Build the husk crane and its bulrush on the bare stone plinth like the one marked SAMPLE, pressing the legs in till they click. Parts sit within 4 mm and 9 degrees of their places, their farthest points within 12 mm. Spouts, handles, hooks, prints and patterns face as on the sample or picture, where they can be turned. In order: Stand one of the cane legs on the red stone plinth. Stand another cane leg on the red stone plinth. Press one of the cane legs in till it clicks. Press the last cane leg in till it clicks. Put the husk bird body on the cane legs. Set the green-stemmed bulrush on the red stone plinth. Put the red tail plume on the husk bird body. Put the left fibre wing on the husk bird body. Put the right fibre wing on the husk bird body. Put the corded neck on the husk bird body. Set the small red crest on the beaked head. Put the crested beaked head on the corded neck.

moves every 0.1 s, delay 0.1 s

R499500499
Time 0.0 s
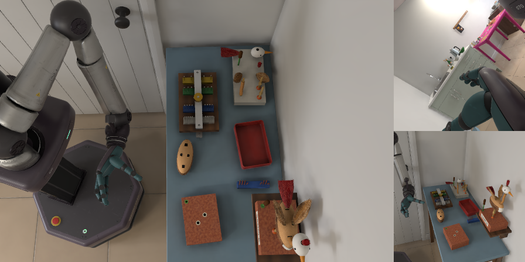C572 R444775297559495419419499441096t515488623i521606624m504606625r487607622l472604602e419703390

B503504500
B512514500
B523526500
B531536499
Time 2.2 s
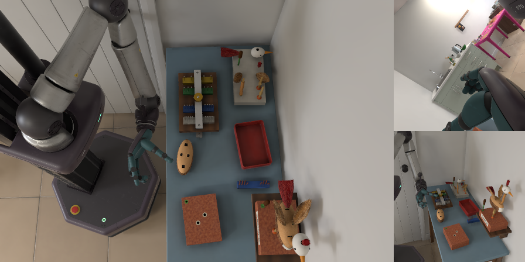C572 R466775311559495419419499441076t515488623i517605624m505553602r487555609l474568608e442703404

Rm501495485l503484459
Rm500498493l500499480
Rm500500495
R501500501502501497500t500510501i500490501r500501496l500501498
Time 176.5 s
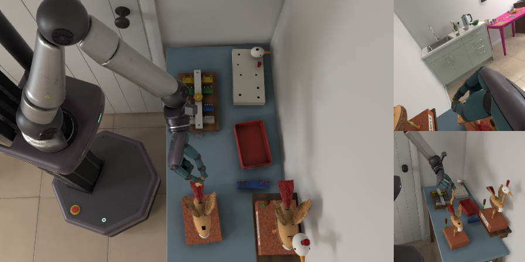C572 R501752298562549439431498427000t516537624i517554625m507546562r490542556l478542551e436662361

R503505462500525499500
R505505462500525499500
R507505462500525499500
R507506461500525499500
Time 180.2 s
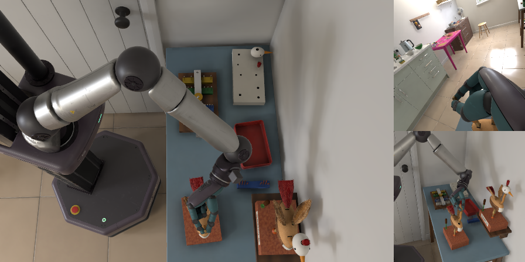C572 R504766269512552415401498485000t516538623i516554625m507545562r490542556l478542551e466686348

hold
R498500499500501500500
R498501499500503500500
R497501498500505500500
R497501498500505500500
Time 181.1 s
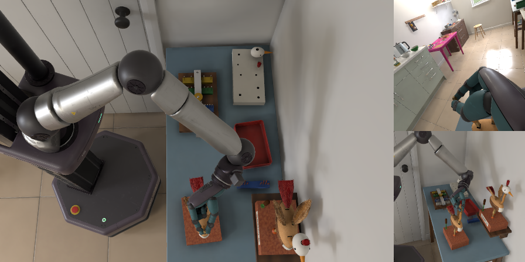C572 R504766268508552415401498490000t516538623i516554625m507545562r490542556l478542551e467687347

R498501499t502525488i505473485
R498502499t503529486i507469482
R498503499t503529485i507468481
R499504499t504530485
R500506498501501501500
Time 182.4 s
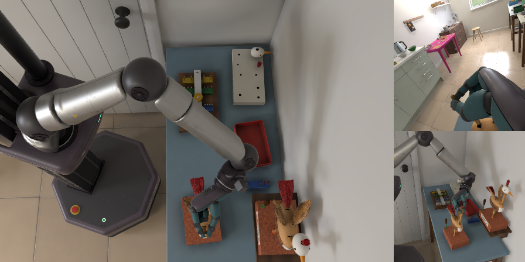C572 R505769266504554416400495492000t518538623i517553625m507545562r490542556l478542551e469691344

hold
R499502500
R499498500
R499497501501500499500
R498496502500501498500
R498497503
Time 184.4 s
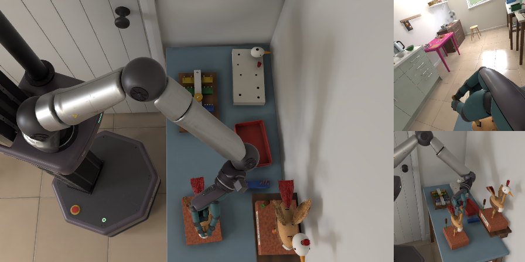C572 R505769267504555416400497493000t516538623i516553625m507545562r490542556l478542551e469690344

hold
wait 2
R498502499t503534481i508465477
R498503499t503535480i508464476
R498505499
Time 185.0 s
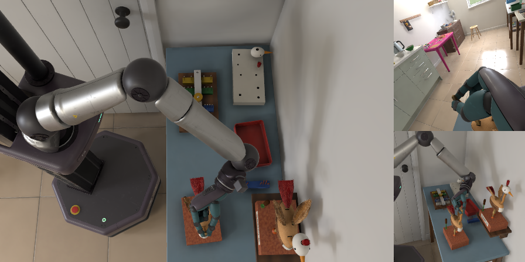C572 R505770267504554416400497493000t516539623i517553625m507545562r490542556l478542551e469690344

R498506499
R498508500
R498510500
hold
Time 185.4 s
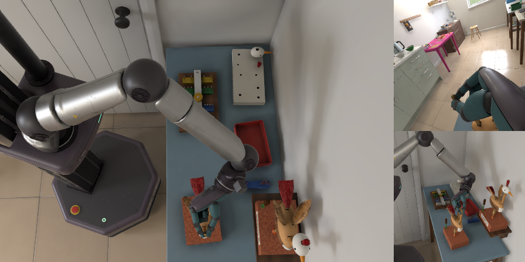C572 R504770266504554416400497494000t517539623i517553625m507545562r490542556l478542551e470691344

hold
Rt503535480
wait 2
R500507503500500500500e504507505
R500507504499501501500
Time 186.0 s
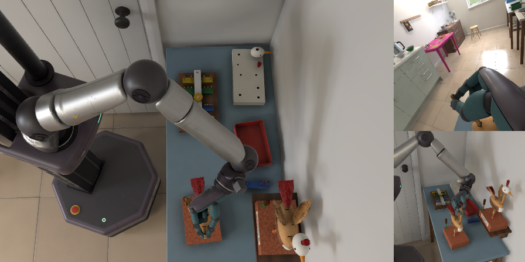C572 R504771266504553416400497494000t518539623i517553625m507545562r490542556l478542551e470692344

R501507505
R501507505499501501500
R500507505499501501500
R499508504499500501500
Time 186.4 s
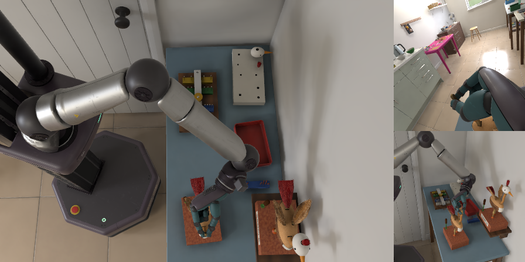C572 R505771267502552414400496495000t518539623i517553625m507545562r490542556l478542551e471694345

R499504502499500501500
hold
hold
hold
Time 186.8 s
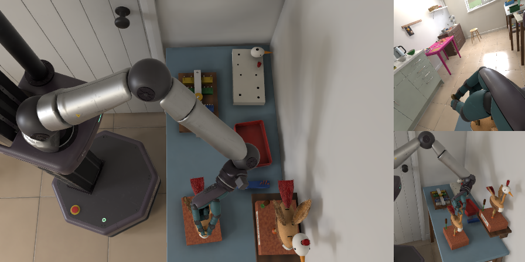C572 R505772268502550414400495495000t518539623i517553625m507545562r490542556l478542551e471695346

R499506500
R499510500
R498513500
R498514501
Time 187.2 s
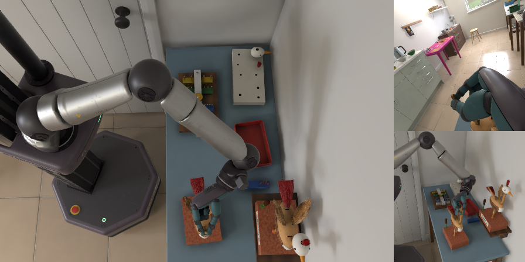C572 R505773268502550413400495495000t518539623i517553625m507545562r490542556l478542551e472696346

R498514501
R499513501
R499511501
hold
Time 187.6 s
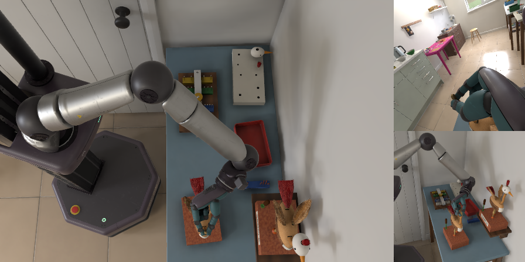C572 R505776268502550413400495495000t518539623i517553625m507545562r490542556l478542551e473697346

hold
R499503500t501528487i505471484
R499500500t500510497i501490496
Rt500499500i500501500
R498498501t500497500i500503500
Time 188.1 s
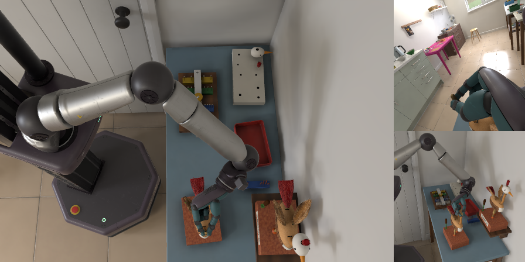C572 R505776268502550414400495495000t518537624i517554625m507545562r490542556l478542551e473697345

R498489507t500495500i500504500
R499478516t498486500i499515499m500499505r500500503l500498504
R500471526500498500500t497488501i498515500m500499504r500499504l500499503
R502471535500494500500t497493501i498510500m500499507r500498507l501498506e484477523
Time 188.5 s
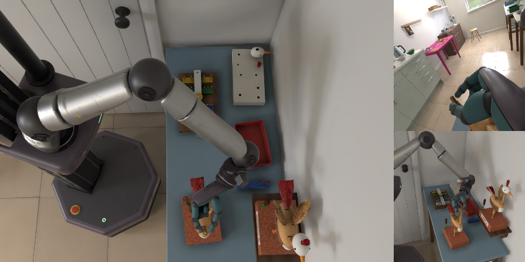C572 R505771272502551414400495495014t517526624i516567625m507544566r490542559l478540554e470693348

R505484541500488501500m499500506r500499504l500500503e484482529
R509499545501482502500i500499500m499500506r500500503l500500503e485487533
R511510547501478503500m500500504r500500502l500500502
R512515547501476503500r500500502
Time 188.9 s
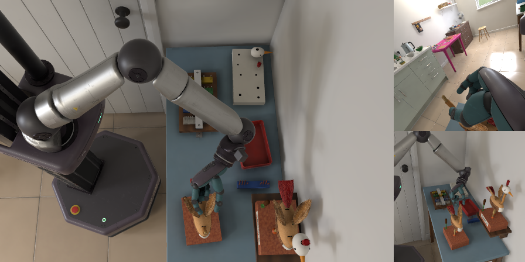C572 R508768286515551416403493478017t515525625i515570625m506543573r490541563l478540558e465688357

R512516547501475502500r500500502
R513517547502475502500r500500502l501500501
R513517547502475502500r500499501
R513517547502476503500e488500528
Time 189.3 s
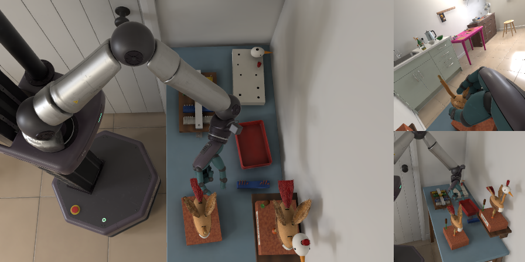C572 R513774302536553424413491452017t515525625i515569625m507543574r490541566l479540559e461686366

R513516547501476503500
R513516547501476503500
R513516546501475502500
R513517546502475502500
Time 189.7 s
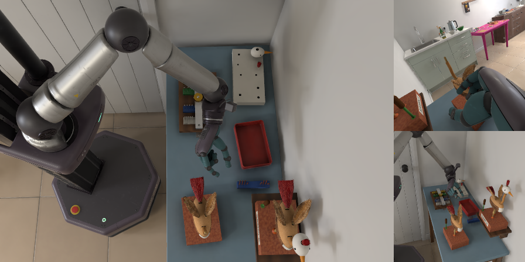C572 R519779317553555436429489431017t515525625i515569625m507543574r490540566l479540559e457686374

R514517546502475503500
R514516546502475503500
R514516546502475503500e489505521
R514516546502475502500
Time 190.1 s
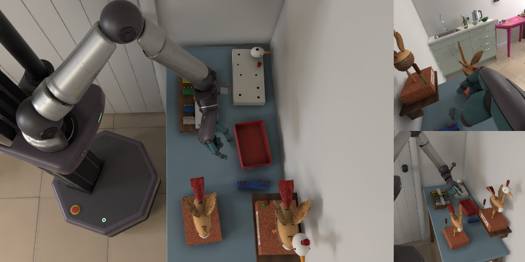C572 R524785333567558454451489414017t515525625i515569625m507543574r490540566l479540559e454687380

R514516546501475502500
R515516545501475502500
R515516545501475503500
R515516545502475503500
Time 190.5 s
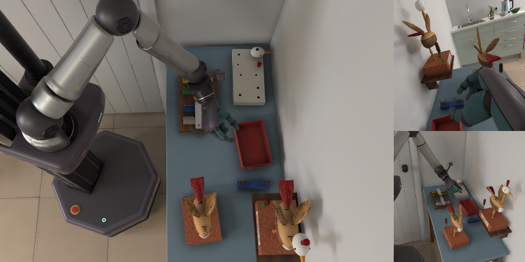C572 R530790349575561475477489403017t515525625i515569625m507543574r490540566l479540559e451689386

R515517545502475503500
R515516546502475503500e493510516
R516516545502475502500
R516516546502475502500
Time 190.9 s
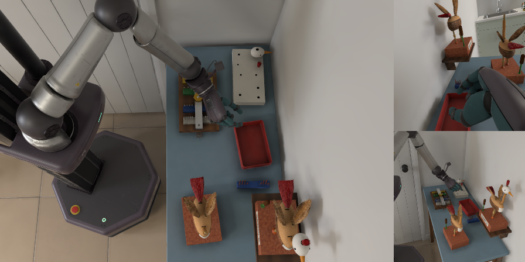C572 R535796365577564497504490401017t515525625i515569625m507543574r490540566l479540559e449692391

R516516545501475502500
R516516545501475503500
R516516544501476503500
R517516545502476503500
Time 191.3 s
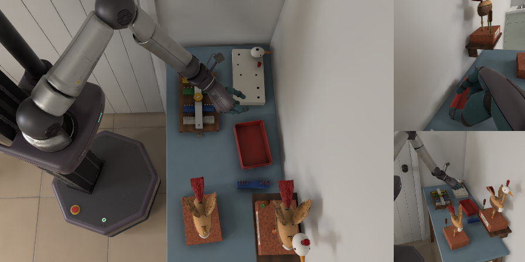C572 R540802380573566518531492405017t515525625i515569625m507543574r490540566l479540559e448696394

R517516545502475503500e504516507
R517516545502475502500
R517516545501475502500
R517516546502475502500
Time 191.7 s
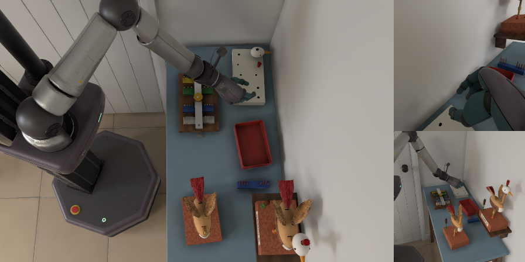C572 R546807396563567538556495417017t515525625i515569625m507543574r490540566l479540559e450701396

R517516546502475503500
R518515545502475503500
R518516545502476503500
R518518544501477502500
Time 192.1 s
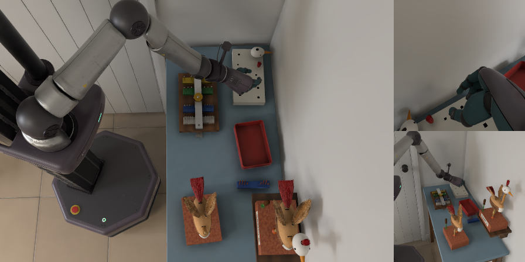C572 R551813412548569555576498435017t515525625i515569625m507543574r490540566l479540559e457706391

R517522539501481501500
R515526533501486501500
R510520521
R505512511
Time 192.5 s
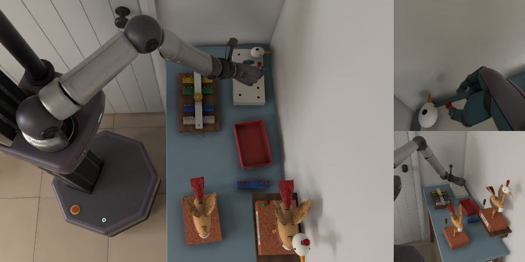C572 R556821423536569563587500450017t515525625i515569625m507543574r490540566l479540559e464715387

R501503503
hold
hold
hold
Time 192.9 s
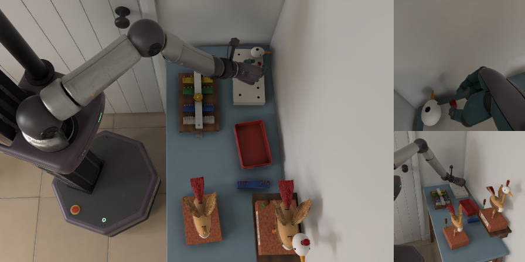C572 R556822424536569563587500451017t515525625i515569625m507543574r490540566l479540559e464717387

hold
R501506503
R502513506501501500500
R503517508
R503515508
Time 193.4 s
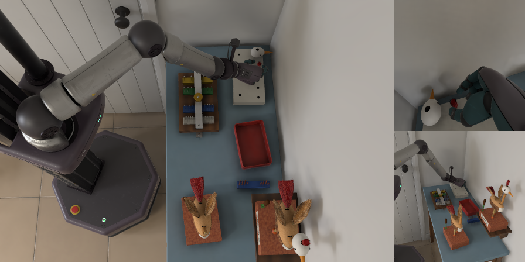C572 R557825426536568563587501450017t515525625i515569625m507543574r490540566l479540559e465721388

R501510505
hold
hold
hold
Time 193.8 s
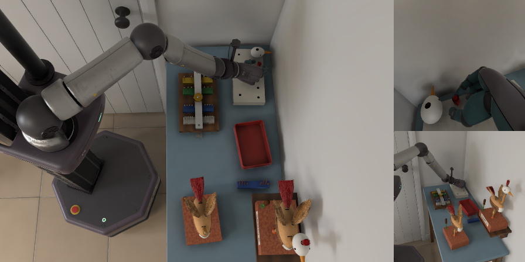C572 R558828427536568563587501450017t515525625i515569625m507543574r490540566l479540559e465724389

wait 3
R499498499
hold
hold
Rt500506500i500496500
hold
R500499500t500506500i500496500
Rt500505500i500496500
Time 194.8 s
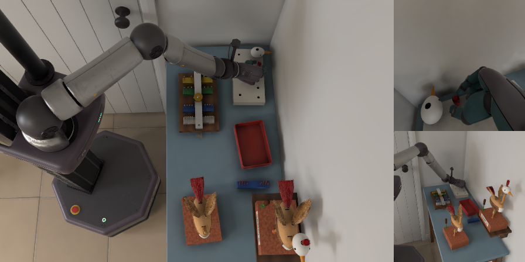C572 R558828427536568563587501450009t515530625i515566625m507543574r490540566l479540559e465724389

Rt500505500i500496500
Rt500505500i500496500
R498499499t500505500i500496500
Rt500501499i500495500
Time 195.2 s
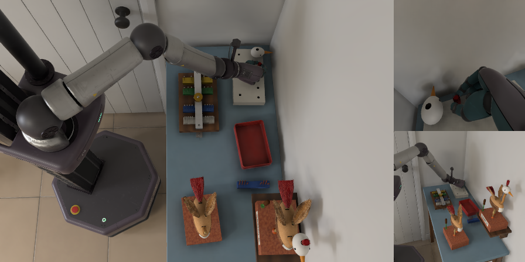C572 R558828427536568563587501450003t515535625i515562626m507543574r490540566l479540559e465724389

Rt500504498i500497499
R499499499t500508497i501493497m500500499r500501498l500500499
Rt501513496i502490496m500500497r500500497l500500497
Rr500500497
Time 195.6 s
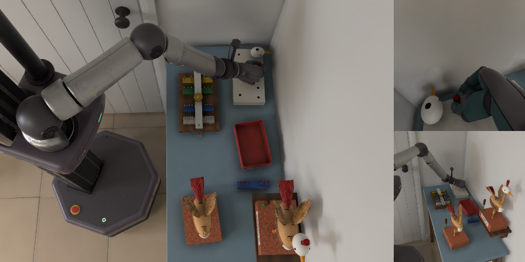C572 R558828427536568563587501450001t515536624i516560625m507543573r490540564l479540558e465724389

R499496499m500500497r500500497
R499493499m500500497r500500497l501501498
R499489499m500500497r500500497l501501498
R499484499m500500497r500500497l500501498
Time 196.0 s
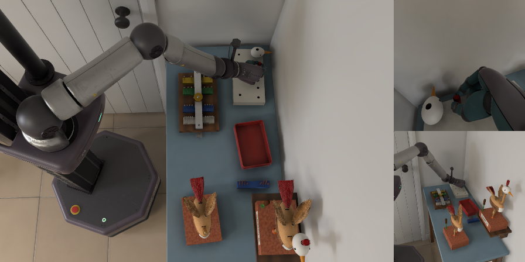C572 R558827427536568564587501450001t515536624i516560625m507543569r490540561l479540555e464723388

R499476500e494482503
R498468501m500500497r500501497l500500498e492477504
R497460509e486473510
R496458516m500500497l500501498e479474516
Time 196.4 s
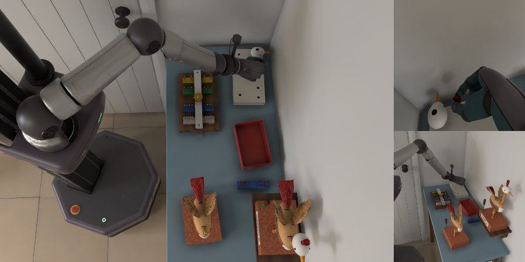C572 R558818428536568564586501450001t515536624i516560625m507544565r491541557l479541553e462716389

R495458527499500501500
R494464533m500501498r499501499l500501499
R495481530
R495500521
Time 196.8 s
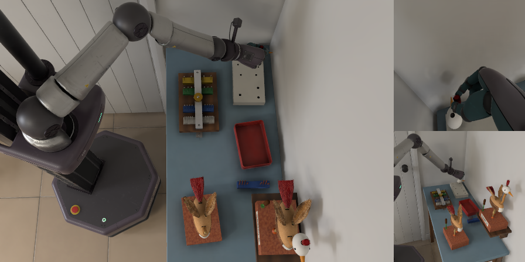C572 R556807437536569563587501450001t515536624i516560625m507544563r490542556l478542551e453711398

R497509510r500502499
hold
R499502500500500500500
hold
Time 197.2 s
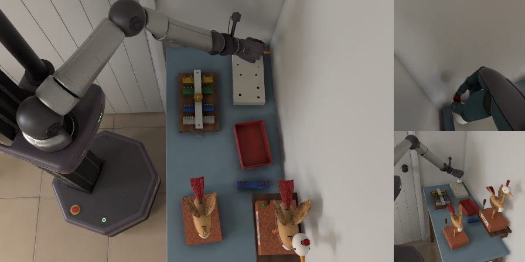C572 R556809440535569563586501450001t515536624i516560625m507545563r490543556l478542551e451714400

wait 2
R499503499497500501500
R499504501495500502500
R498506503494500502500
R498506503
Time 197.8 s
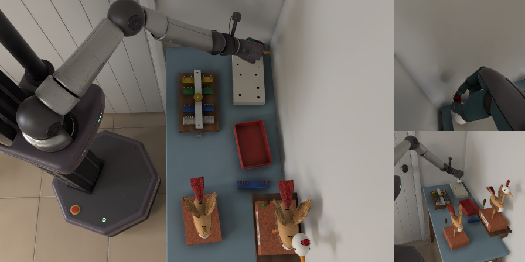C572 R556811440534572561586501450001t515536624i516560625m507545563r490543556l478542551e448718405

R498508501
R498508499
R499506498
hold
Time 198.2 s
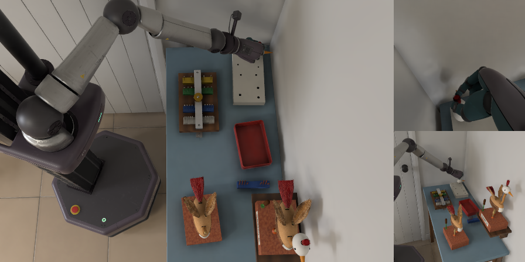C572 R556813441534574559586500450001t515536624i516560625m507545563r490543556l478542551e446722407

hold
hold
R497501498t503519493i503482493m500500501r500499501
Rt504529487i505472487
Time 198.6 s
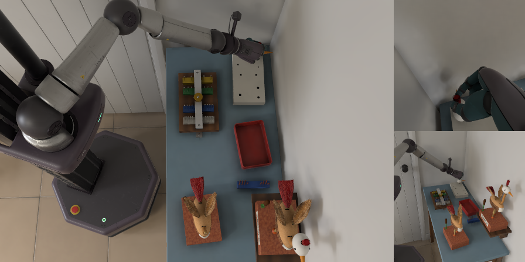C572 R556814441534573559586500450001t516536624i516560625m507545563r490543556l478542551e446722407

R497502498t504531485i505470485
R497503498m500501500r500501500
R497504498
R497505498m500500499
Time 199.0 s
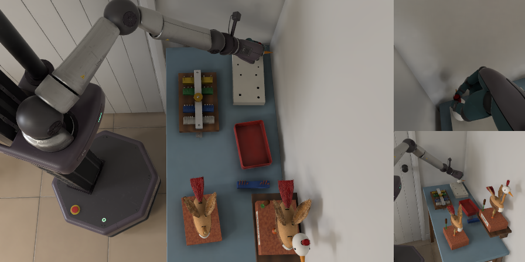C572 R556814441534573559586500450000t516538624i517560625m507545564r490543556l478542551e446722407

hold
hold
hold
hold
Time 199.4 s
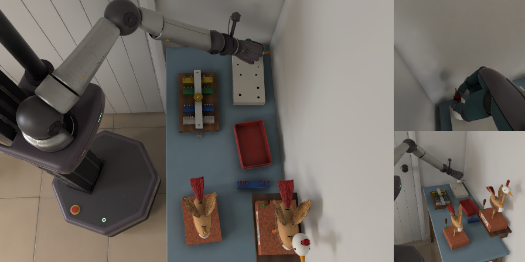C572 R556815441534573559586500450000t516538623i517560625m507545563r490543556l478542551e446723407

R498504498
R498506498
R497508498
R497508498
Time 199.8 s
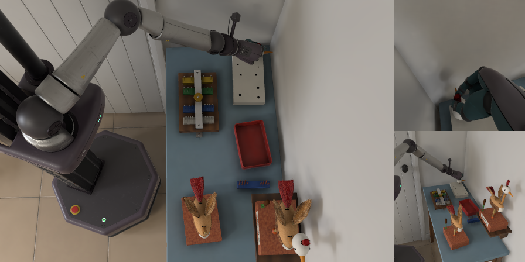C572 R555816441534573559586500450000t516538623i517560625m507545563r490543556l478542551e447723407

hold
hold
Rt502522489i504480489
Ri504478488
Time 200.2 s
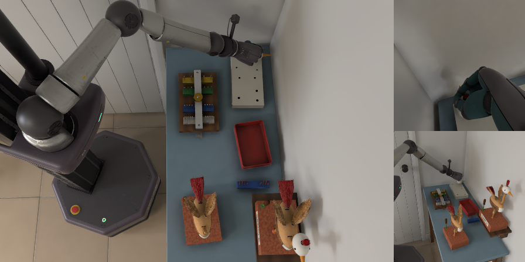C572 R555818441534574559586500450000t516546621i517553623m507545563r490543556l478542551e447724407

R499499499t500495504i499503503m499499512r500497510l501497508
Rt500496503
Rt501498502i500499501
Rt501482501i499512500m500500502
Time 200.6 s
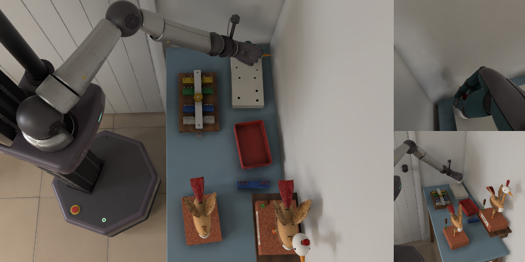C572 R555818441534574559586500450000t515543624i516556626m506543573r490540565l479539558e447725407

R498498499t500482500i499513499
R498496499i499512500
R498493499
R498488498
